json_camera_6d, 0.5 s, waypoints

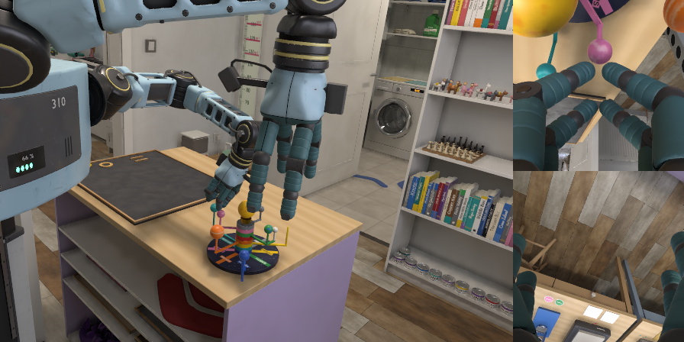R 34 14 493, -9 93 35, 29 -31 90, 112, tips 19 -66 131, 19 66 131, -19 66 131, -19 -66 131. L -105 78 1094, -44 75 49, -47 27 -84, 5, tips 18 10 131, 19 -11 131, -19 -8 131, -19 9 131. Base. Camera 1400, 9 -93 -35
{"right": {"position": [0.034, 0.014, 0.493], "rotation": [-0.952, -0.185, 0.244, 0.292, -0.310, 0.905], "gripper": 0.112, "thumb": [0.019, -0.066, 0.131], "index": [0.019, 0.066, 0.131], "middle": [-0.019, 0.066, 0.131], "ring": [-0.019, -0.066, 0.131]}, "left": {"position": [-0.105, 0.078, 1.094], "rotation": [0.765, 0.601, -0.231, -0.467, 0.272, -0.841], "gripper": 0.005, "thumb": [0.018, 0.010, 0.131], "index": [0.019, -0.011, 0.131], "middle": [-0.019, -0.008, 0.131], "ring": [-0.019, 0.009, 0.131]}, "base": [0.000, 0.000, 0.000]}

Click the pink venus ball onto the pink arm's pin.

{"right": {"position": [0.034, 0.014, 0.493], "rotation": [-0.952, -0.186, 0.244, 0.292, -0.310, 0.905], "gripper": 0.112, "thumb": [0.019, -0.066, 0.131], "index": [0.019, 0.066, 0.131], "middle": [-0.019, 0.066, 0.131], "ring": [-0.019, -0.066, 0.131]}, "left": {"position": [-0.106, 0.087, 1.097], "rotation": [0.765, 0.602, -0.230, -0.467, 0.272, -0.841], "gripper": 0.000, "thumb": [0.018, -0.002, 0.127], "index": [0.019, 0.006, 0.124], "middle": [-0.019, 0.009, 0.124], "ring": [-0.019, -0.009, 0.124]}, "base": [0.000, 0.000, 0.000]}
